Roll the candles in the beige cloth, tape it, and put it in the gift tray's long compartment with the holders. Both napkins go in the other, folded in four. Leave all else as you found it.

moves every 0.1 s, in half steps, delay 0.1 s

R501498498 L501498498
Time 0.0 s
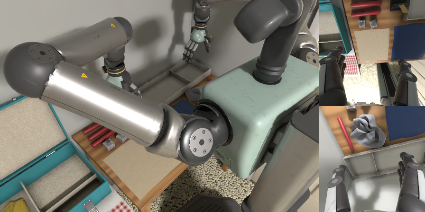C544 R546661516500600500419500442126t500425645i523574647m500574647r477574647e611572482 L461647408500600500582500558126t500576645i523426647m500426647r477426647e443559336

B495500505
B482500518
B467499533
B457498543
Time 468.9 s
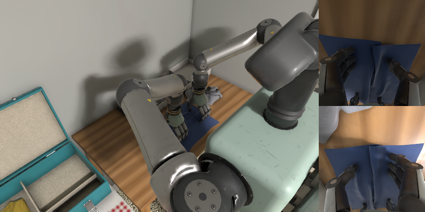C544 R541717463500600500571500430069t500459645i523546647m500545647r477545647e605608464 L511718431500600500429500570073t500544645i523452647m500453647r477452647e478609374

Rt500508498i500492499m500492499r500492499 L499504499t500491499i500508500m500508500r500508500
Rt500505499i500493499r500493499 Li500507500m500507500r500508500
Ri500494500m500494500r500493500 Lt500497500i500506500m500507500
Ri500495500m500495500r500495500 Li500505500r500506500
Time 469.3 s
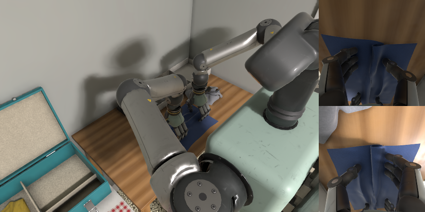C544 R541718463500600500571500430055t500465644i523539646m500538646r477538646e604608464 L511718431500600500429500571057t500534644i523459647m500460647r477459646e478609374

Li500505500m500504500
Lm500503500
Rr500498500 Lm500503500r500503500
hold
Rt500500501 Lt500501500
Rt500499500
Rt500497500i500501500m500501500r500501500 Lt500503500i500501500m500501500r500501500
Rt500495500i500503500m500503500r500503500 Lt500505500i500499500m500498500r500499500
Rt500495500m500504500
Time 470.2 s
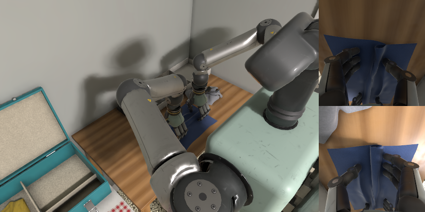C544 R542718462500600500571500430051t500465644i523535646m500534646r477534646e605608464 L511718431500600500429500570053t500534644i523463647m500464646r477464646e478609374

Rt500495501r500504501 Lr500498500
Rt500496501i500503501m500504501 Lm500498500
Rt500496501r500504501
Rt500496501i500503501r500504501 Lt500502500i500498500m500497500r500498500
Rt500495500i500504500m500503500r500506500 Lt500503501i500497500m500496501r500496501
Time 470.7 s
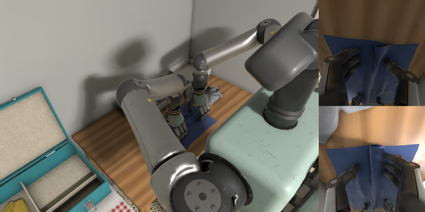C544 R541717463500600500571500430061t500460645i523538647m500539647r477538647e604608464 L511718431500600500429500570058t500539644i523462646m500462646r477462646e478609375

Rt500495500 Li500497500m500496500
Ri500504500r500505500 L500502497500500500500i500497500m500496500r500496501
Rt500495500i500504500m500504500r500505500 Lt500502500m500496500r500496501
Rt500495500i500505500m500504500r500505501 Lt500504499i500498500m500497500r500494500
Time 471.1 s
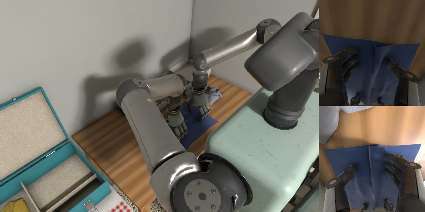C544 R541718463500600500571500430066t500456645i523541647m500540647r477542646e604608464 L511718431500600500429500570064t500541645i523460646m500459646r477460647e478609374

Rm500504500 Lt500505499m500499500r500494500
Rm500503500r500503500 Lt500504500r500494500
Rt500503500i500498500m500498500r500499500 Lt500501500
R503502497500500500500t500510500i500494500m500494500r500495500
Rt500515499i500491500m500491500r500492500
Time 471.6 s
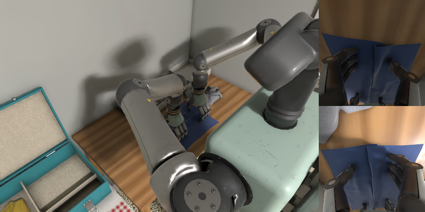C544 R541718463500600500571500430074t500453645i523545647m500544647r477544647e604608464 L511718431500600500429500570070t500545645i523458646m500457646r477456646e478609374

R502502496t500515499
R502502496i500494500m500494500r500494500 Lt500501500i500497500m500498500r500496500
Rt500502500i500499500m500499500r500499500 Li500496500r500496500
Rt500493500i500504500m500505500r500504500 Lm500497501r500496501
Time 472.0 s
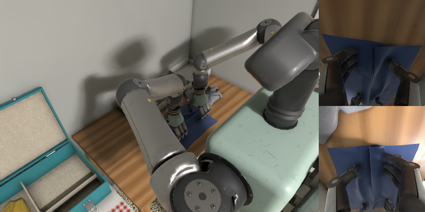C544 R542718462500600500571500430053t500466644i523537647m500536647r477538647e605608464 L511719431500600500429500570070t500545645i523458646m500457646r477455646e478609374

Rt500487501i500508500m500509500r500507500 Lt500502501
Rt500487501i500508500m500509500r500508500
Rt500488500i500507500m500507500r500507500 Lt500501500m500499500
Rt500490500i500505500r500505500 Li500501500r500499500
